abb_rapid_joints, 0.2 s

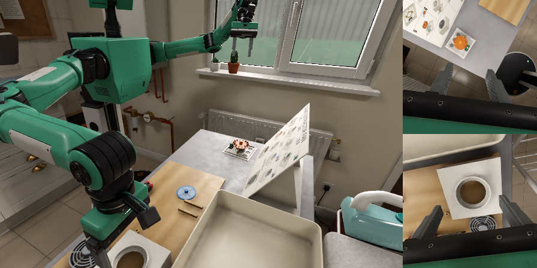R joints 75 69 -72 62 -96 91 -1, 596 -692 137, 2 2 -100, -13 -99 -2, 96. L joints 101 21 -67 72 -79 99 -23, 673 51 434, 6 -36 -93, -98 -19 1, 56. Torso joints 664. Base. Camera 810 -886 525, -28 84 -47, 94 33 3
T_ROB_R: MoveAbsJ [75.4,69.4,-71.6,61.6,-95.8,90.6,-1.4], vmax, fine, tool0;
T_ROB_R: g_MoveTo 96.0;
T_ROB_L: MoveAbsJ [100.5,21.1,-66.7,71.7,-79.0,98.8,-23.1], vmax, fine, tool0;
T_ROB_L: g_MoveTo 55.7;
Set_torso [664.3];
Set_base [0.0,0.0,0.0];

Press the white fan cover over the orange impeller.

T_ROB_R: MoveAbsJ [75.3,69.4,-71.5,60.0,-95.8,90.3,-3.1], vmax, fine, tool0;
T_ROB_R: g_MoveTo 98.9;
